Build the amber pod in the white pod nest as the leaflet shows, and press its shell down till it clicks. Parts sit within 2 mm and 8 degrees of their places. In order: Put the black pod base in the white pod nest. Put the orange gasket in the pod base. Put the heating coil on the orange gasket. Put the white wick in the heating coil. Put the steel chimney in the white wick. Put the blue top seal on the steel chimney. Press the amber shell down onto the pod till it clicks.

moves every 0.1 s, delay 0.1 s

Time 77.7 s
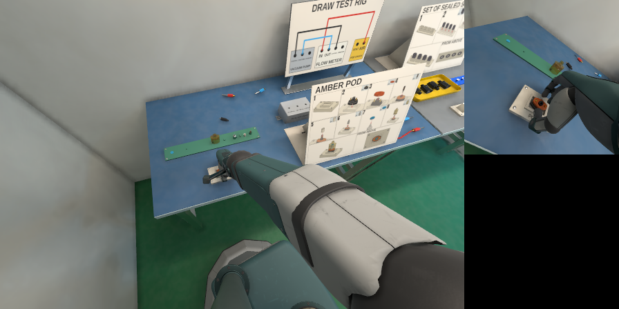C560 R492648319488598487479510597018t517524607i517570608m507544574e534533240 E564560

R507489510500502500500
R510491515502501499500
R512494518503498497500
R513497519504496496500
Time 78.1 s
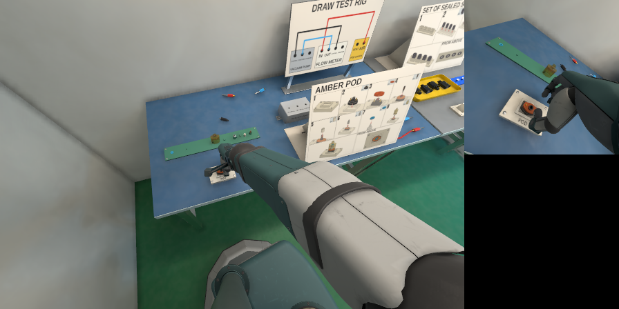C560 R495644324489599489481508598018t517524606i517570608m507544574e536533241 E564560

R514499521505496496500
R517499525505497496500
R520498531505498496500
R522499534505498495500
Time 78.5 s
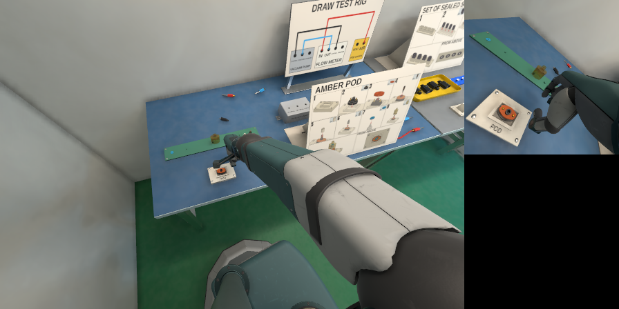C560 R501643335495600495476503597018t517524606i517570608m507544574e536535246 E564560

R524499536505498495500
R524498535505498495500
R523498533505497495500
R520499528505497495500
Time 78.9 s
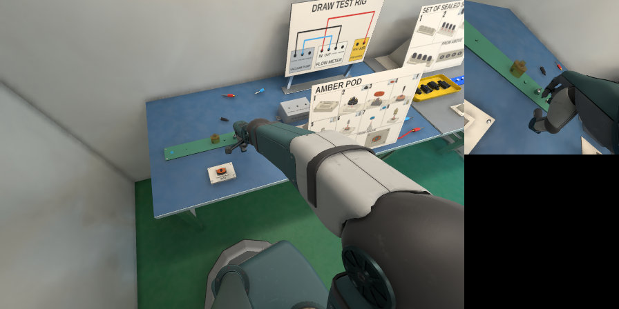C560 R510642349502600501473499596018t517524606i517570608m507544574e538538252 E564560

R517500524505496495500
R514500520505495494500
R512500516505494494500
R510500514505495494500
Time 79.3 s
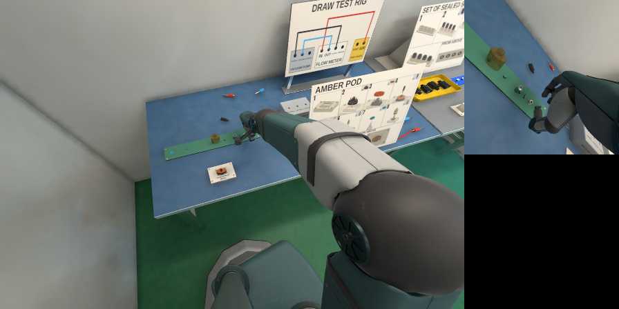C560 R517642360510599508467495594018t517524606i517570608m507544574e539542258 E564560

R509503512504495495500
R506504510
R504505506
R502505502
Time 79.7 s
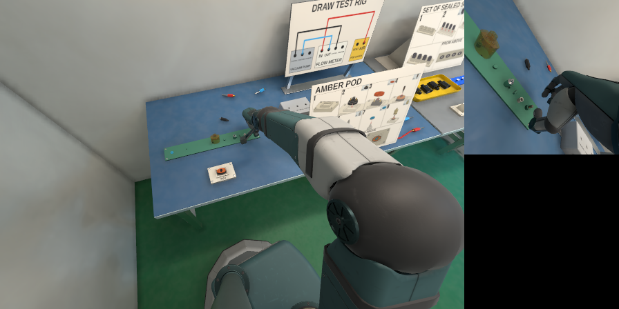C560 R521643366516598515460493592018t517524606i517570608m507544574e539544261 E564560

R501503500
hold
R501501499500500500500
R500501500
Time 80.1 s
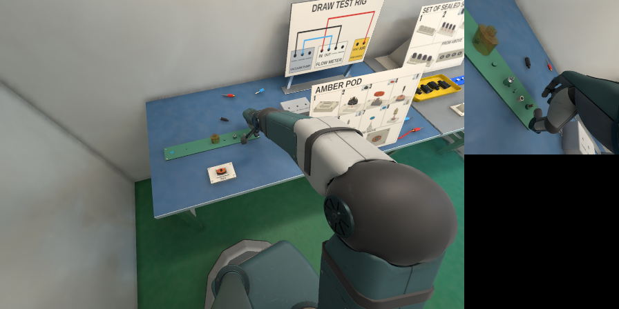C560 R522645366516598515460493592018t517524606i517570608m507544574e540544262 E564560

hold
hold
hold
hold
R500507500t501505500i500495500
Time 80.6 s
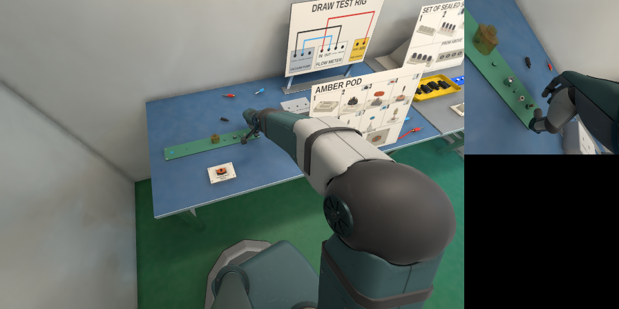C560 R522645366516598515460493592018t517524606i517570608m507544574e539545262 E564560

R500513500499500499500
R500515500i500494500
R500512500t500502500
R500506500500500500500
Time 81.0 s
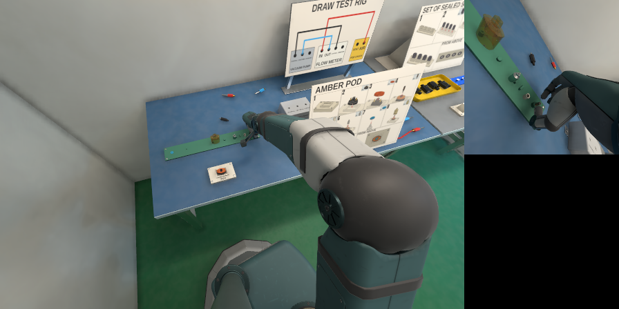C560 R522650366517598514460494591010t518528607i517564608m507544574e539546264 E564560

Rt500502500
Rt500499499i500498499
Rt500501499i501497498m500500497
Rt500500499i500499499m499500500
Rt500503501i500496501m500500501
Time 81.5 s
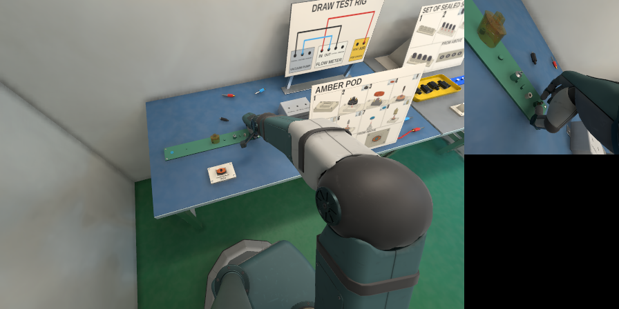C560 R522651366517598514460494591008t517530606i518561607m507544572e539547265 E564560

Rt500504501m500500502
Ri500496500
Rt500504500i501495500
Ri501495500
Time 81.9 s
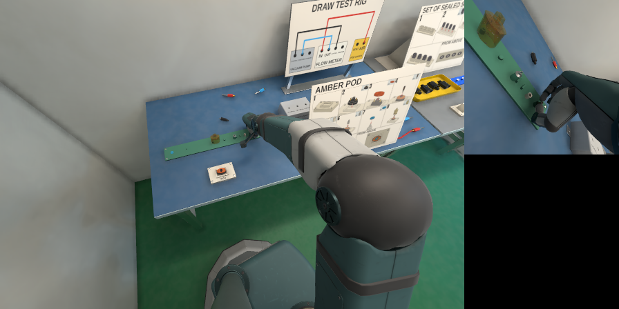C560 R522651366517598514460494591002t517534607i518558608m506544574e539547265 E564560

Rt500503500i501495500
Rt500499499i500499499
Rt500500498i500498498m500500498
Rm500500497
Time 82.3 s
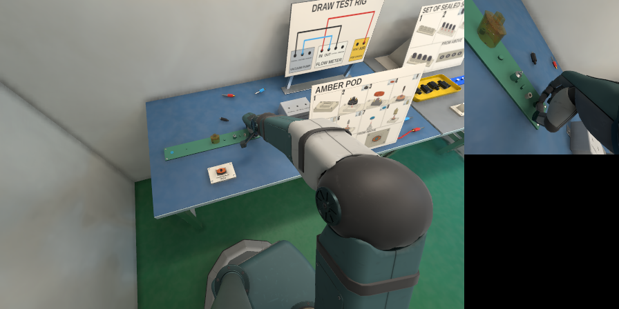C560 R522651367517598514460494591000t517535606i519554608m506544574e539547265 E564560

Rt500502499m500500497
Ri500499500m500500497
Rm500500497
hold
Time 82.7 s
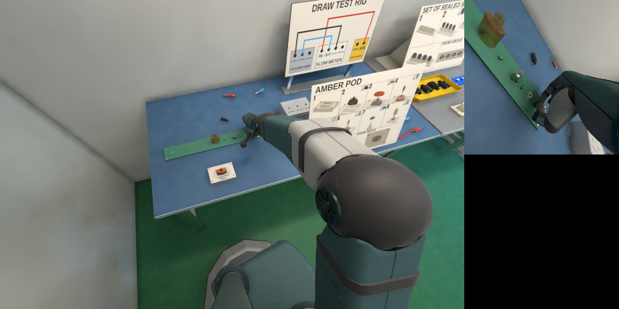C560 R522651367517598514460494591000t517535606i519553608m507544570e539547265 E564560

R500495499i500498500
R500489498
R496486493500499500500
R491486487500498500500t501502500
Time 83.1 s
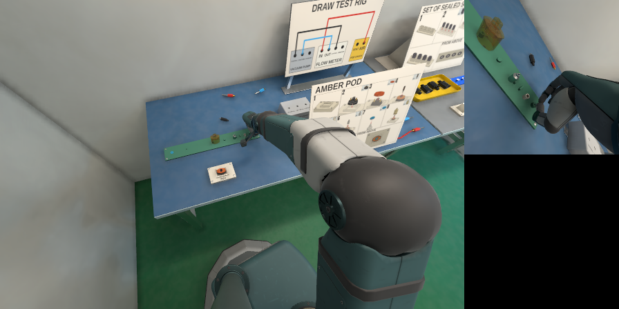C560 R521648366517598514460494591000t517535606i519553608m507544569e539546264 E564560

R487489480500497500500i501498499
R485492476500496500500
R482495471500496500500
R478496466499495500500
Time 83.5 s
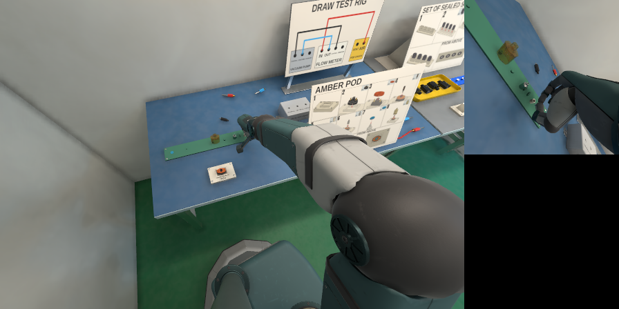C560 R516644357516598515455494589000t518536606i520553608m507544569e538541257 E564560

R473496461499493500500
R471496457499492500500
R471495457500492500500
R473495459500492501500
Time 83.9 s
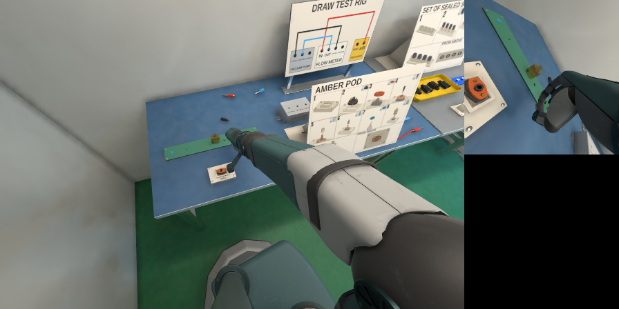C560 R505642339515598516446494584000t518536606i520553608m507544569e537535246 E564560

R477497466499494500500
R481498472498495500500
R483499477499495500500
R486500481500496500500
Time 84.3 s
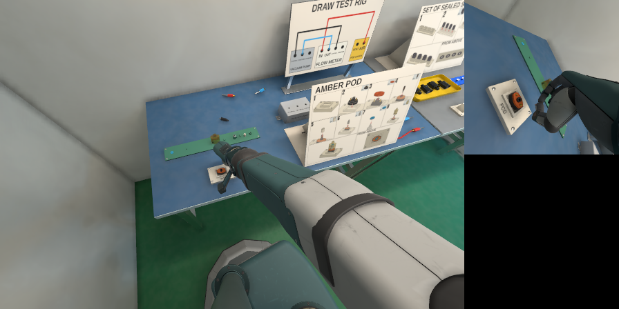C560 R496641325513598517438494579000t518536606i520553608m507544569e536531237 E564560

R490503486499497500500
R493505491
R496505495500499501500
R498504498
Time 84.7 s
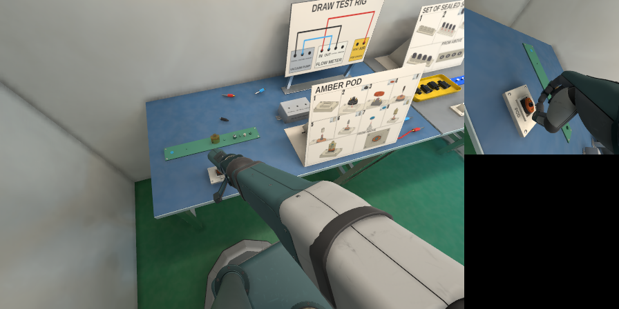C560 R492642320512598517435495576000t518536606i520553608m507544569e536531234 E564560

hold
R499501500
hold
hold
hold
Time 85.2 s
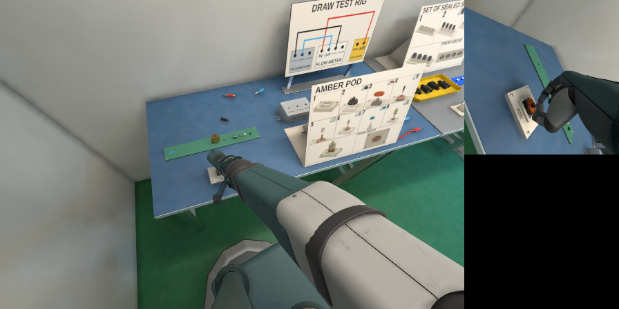C560 R492643320511598518435494576000t518536606i520553608m507544569e535531235 E564560

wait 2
R501501500502500501500
R501501500503501502500
R501501500504501503500
R500500500504501503500
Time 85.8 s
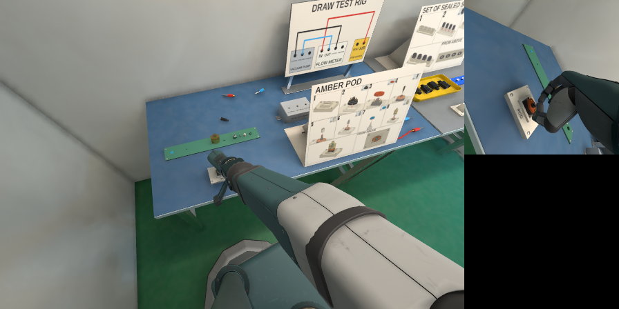C560 R492643320510597520436490576000t518536606i520553608m507544569e535531235 E564560

R500500500
R500501500501500500500i500497498
R500503500
R500504500
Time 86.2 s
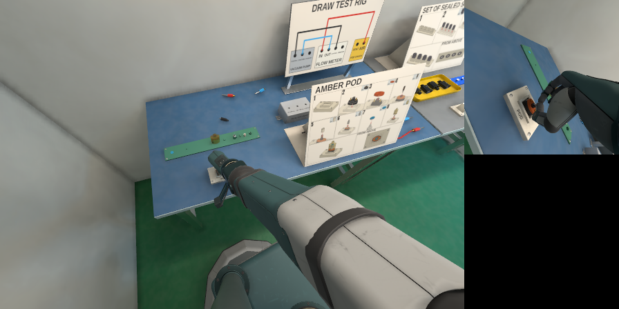C560 R492644320508597523437487576000t518536606i519553608m507544569e535531235 E564560

R500505500
R500505500
R500503500
hold
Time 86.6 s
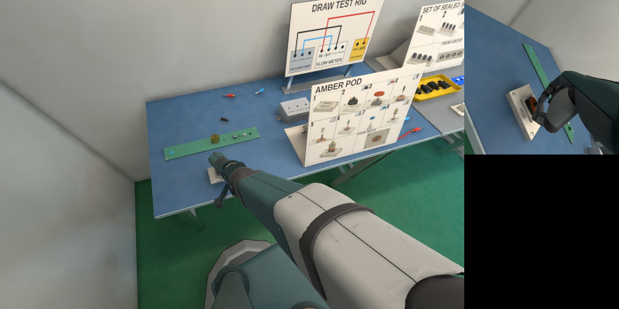C560 R492646321508597523437487576000t518536606i519553608m507544569e535531237 E564560

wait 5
Rt500501500i500499500
Rt501500500i500499500
Rt500498500i500502500
Rt500496500i500504500
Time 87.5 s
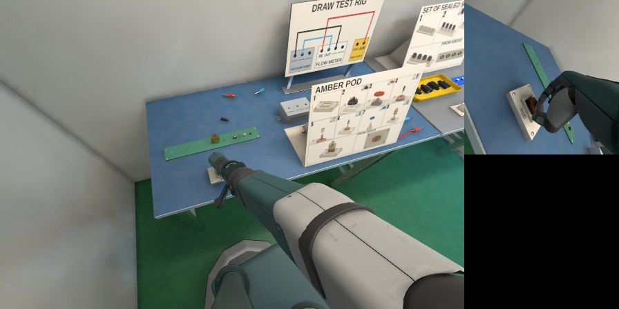C560 R492646321508597523437487576000t518535607i519553608m507544569e535531237 E564560

Rt499493500i499510499m500500501
Rt500495500m500500502
Rt500499500m500500504
Rt500502500m500500504
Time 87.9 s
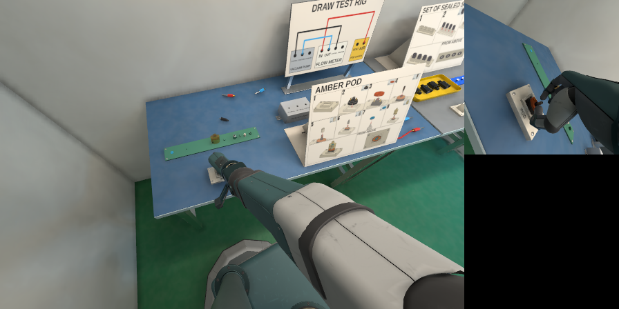C560 R492646321508597523437487576009t518529606i518562607m507544570e535531237 E564560

hold
Rm500500502
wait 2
R500495500t500498500i500502500
R501490501
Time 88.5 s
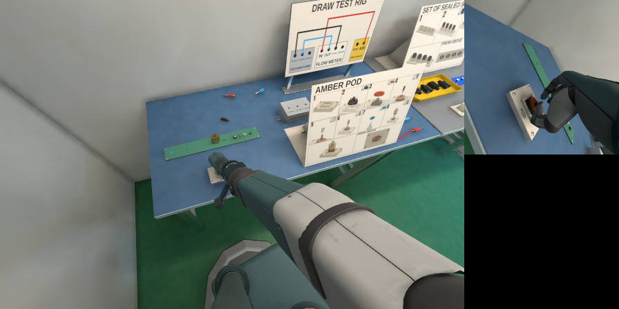C560 R492646321508597523437487576007t518531606i518563607m507544574e535531237 E564560

R505489507500502501500
R508491515499504501500
R511495520498507502500
R513498522497508503500
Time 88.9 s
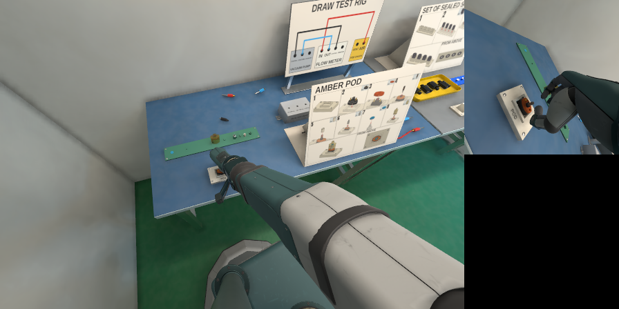C560 R494642324508597523439487578010t518529606i518565607m507544574e536531236 E564560

R515500525497509503500
R517502530497510503500
R520503536497511503500
R523503540497512503500
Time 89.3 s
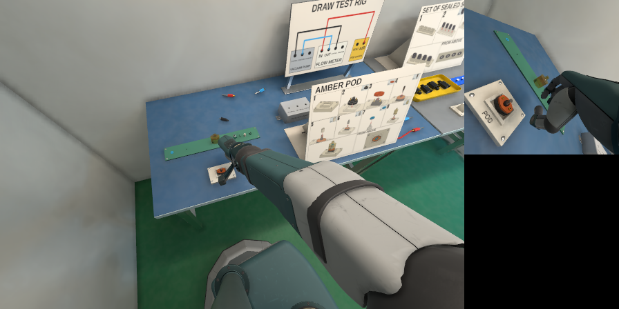C560 R500642337506599516453489588010t518529606i518565607m507544574e536534245 E564560

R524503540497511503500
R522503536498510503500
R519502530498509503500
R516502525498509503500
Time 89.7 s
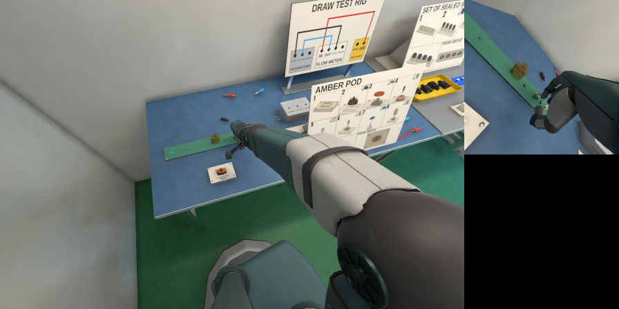C560 R509643353503599510469491595010t518529606i518565607m507544574e537540255 E564560

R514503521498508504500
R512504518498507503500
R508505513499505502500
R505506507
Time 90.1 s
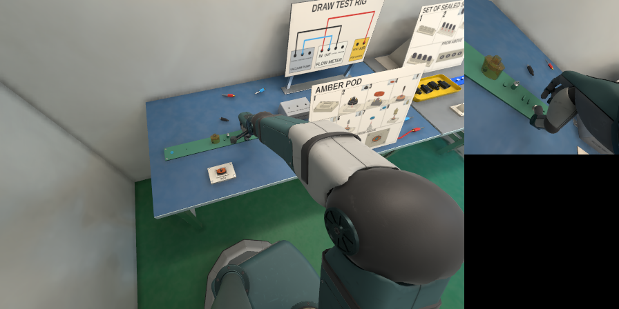C560 R514645361500600507479494598010t518529606i518565607m507544574e538543260 E564560

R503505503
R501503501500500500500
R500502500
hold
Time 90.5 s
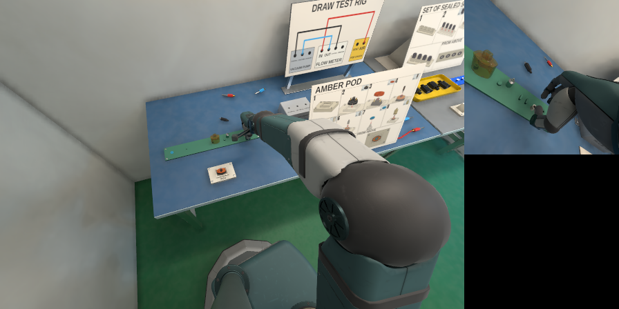C560 R515647363499600506481494598010t518529606i518565607m507544574e538545262 E564560

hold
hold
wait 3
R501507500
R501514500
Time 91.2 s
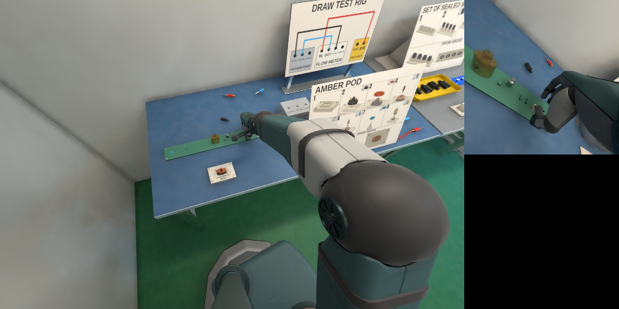C560 R515647363499600506481494598010t518529606i518565607m507544574e538545262 E564560

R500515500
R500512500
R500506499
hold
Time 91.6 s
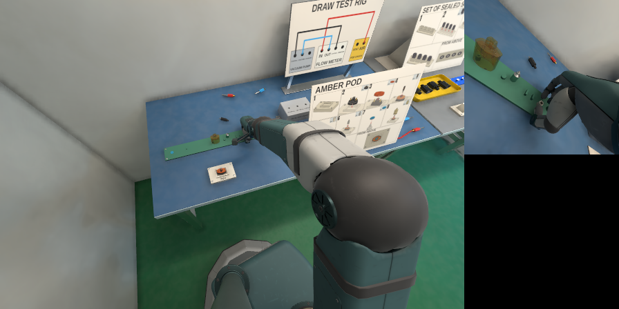C560 R515653363499600506481494598010t518529606i518565607m507544574e538547265 E564560

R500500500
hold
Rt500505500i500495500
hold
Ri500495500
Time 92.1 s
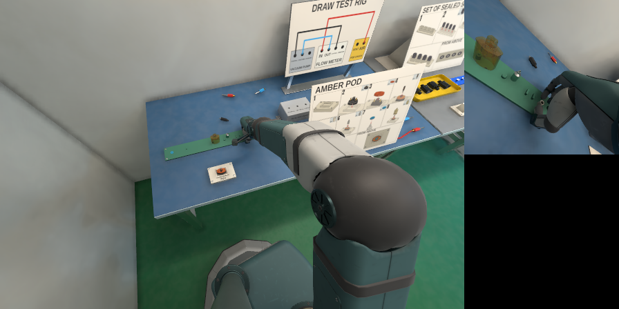C560 R515654363499600506481494598005t518532606i518562608m507544574e538547265 E564560

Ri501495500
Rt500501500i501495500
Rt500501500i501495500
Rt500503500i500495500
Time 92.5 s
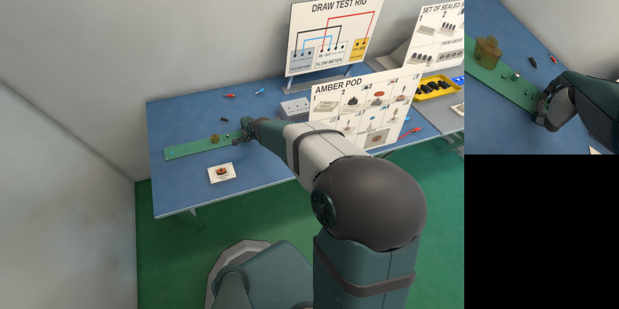C560 R515654363499600506481494598001t518534607i519557608m507544574e538547265 E564560

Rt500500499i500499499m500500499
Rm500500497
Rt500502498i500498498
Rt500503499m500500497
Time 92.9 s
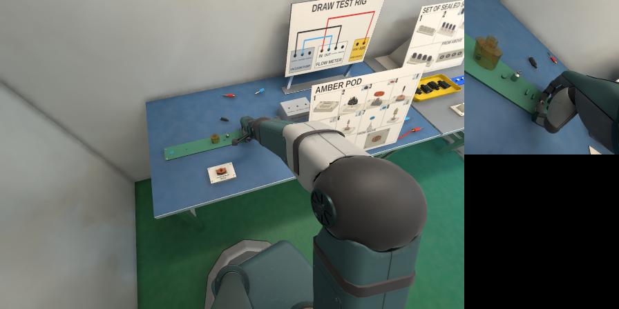C560 R515654363499600506481494598001t518534606i519556607m507544572e538547265 E564560

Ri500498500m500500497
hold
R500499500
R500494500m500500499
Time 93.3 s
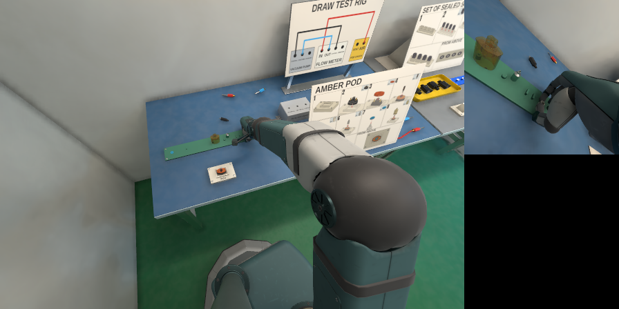C560 R515654363499600506481494598000t517535606i519556608m507544569e538547265 E564560

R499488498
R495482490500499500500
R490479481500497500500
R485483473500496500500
